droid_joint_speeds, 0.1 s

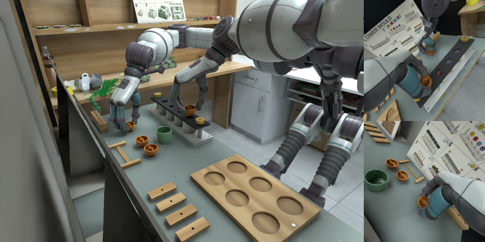R joints -45 104 80 114 76 -53 25, 724 -366 32, 0 0 -100, 95 32 0, 34, tips 21 28 153, 34 83 155, 9 81 154. L joints 145 16 -96 122 67 -72 84, 570 -203 113, -1 -2 -100, -87 49 0, 33, tips 22 -29 153, 34 -83 155, 9 -82 154. Torso joints 272. Camera 1020 335 408, -55 -71 -45, -79 62 -2

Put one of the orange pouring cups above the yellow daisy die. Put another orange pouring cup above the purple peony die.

[0.00, 0.00, 0.00, 0.00, 0.00, 0.00, 0.00, 0.84, 0.000, 0.000, 0.000, 0.000, 0.000, 0.000, 0.000, 0.000, 0.000, -0.03, 0.01, 0.00, 0.02, -0.05, 0.00, 0.07, 0.84, 0.000, 0.000, 0.000, 0.000, 0.000, 0.000, 0.000, 0.000, 0.000, 0.001]
